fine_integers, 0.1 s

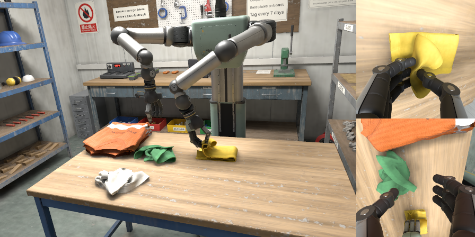R 411 -309 985, 0 0 -100, -100 1 0, 65, tips 0 -42 145, 23 40 146, 0 40 146, -23 40 146. L 445 -32 868, 0 40 -92, 1 92 40, 7, tips 0 11 143, 23 -9 145, 0 -14 147, -23 -10 145. Base. Camera 1663 291 1449, -89 -33 -33, -32 94 -8
41086,-30914,98490,-22045,22365,71,6485,0,-4212,14483,2303,4049,14622,0,4043,14649,-2303,4047,14634,44549,-3216,86783,-132,-30729,-6410,674,0,1074,14311,2303,-862,14499,0,-1370,14651,-2303,-969,14497,0,0,0

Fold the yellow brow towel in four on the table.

41081,-30922,98486,-22048,22373,61,6470,0,-4121,14481,2303,4086,14625,0,4081,14651,-2303,4084,14636,44582,-2598,87190,-146,-30721,-6237,0,0,567,14051,2303,-837,14421,0,-697,14430,-2303,-789,14413,1,8,3
